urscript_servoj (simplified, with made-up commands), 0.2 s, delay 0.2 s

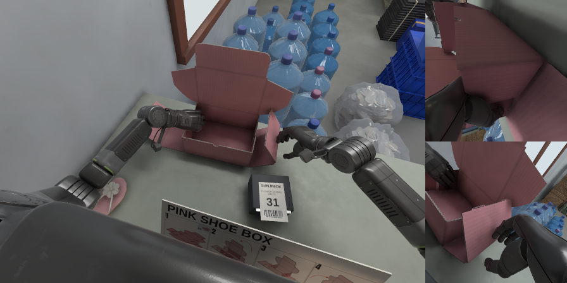R joints 32 41 -50 103 47 -45 21, 468 -102 95, 4 28 -96, 86 48 18, 40, tips 15 19 124, 21 74 126, 4 75 125, -12 75 122, -28 77 109. L joints 14 30 -18 87 63 -47 -99, 527 234 34, 68 9 -73, -9 99 5, 0, tips 16 -39 124, 21 -52 125, 5 -51 125, -13 -49 123, -28 -49 110. Torso joints 367. Base. Head 17 56. Camera 59 19 667, 53 16 -83, 29 -96 0
right: servoj([0.5516, 0.7109, -0.8723, 1.8044, 0.8132, -0.7784, 0.3605])
right: rq_move(149)
right: set_thumb([0.015, 0.019, 0.124])
right: set_index([0.021, 0.074, 0.126])
right: set_middle([0.004, 0.075, 0.125])
right: set_ring([-0.012, 0.075, 0.122])
right: set_little([-0.028, 0.077, 0.109])
left: servoj([0.2523, 0.5255, -0.3092, 1.5133, 1.0966, -0.8252, -1.7269])
left: rq_move(255)
left: set_thumb([0.016, -0.039, 0.124])
left: set_index([0.021, -0.052, 0.125])
left: set_middle([0.005, -0.051, 0.125])
left: set_ring([-0.013, -0.049, 0.123])
left: set_little([-0.028, -0.049, 0.110])
set_torso([0.367])
set_base([0.000, 0.000, 0.0000])
set_head([0.2986, 0.9800])

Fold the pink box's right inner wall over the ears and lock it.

right: servoj([0.6317, 0.7369, -0.9661, 1.7591, 1.0681, -0.6242, -0.0288])
right: rq_move(148)
right: set_index([0.022, 0.075, 0.126])
left: servoj([0.2317, 0.5204, -0.3081, 1.5004, 1.1129, -0.7954, -1.7674])
left: set_thumb([0.018, -0.054, 0.118])
left: set_index([0.020, -0.042, 0.122])
left: set_middle([0.005, -0.047, 0.123])
left: set_ring([-0.012, -0.045, 0.121])
left: set_little([-0.027, -0.049, 0.110])
set_base([0.000, 0.000, 0.0001])
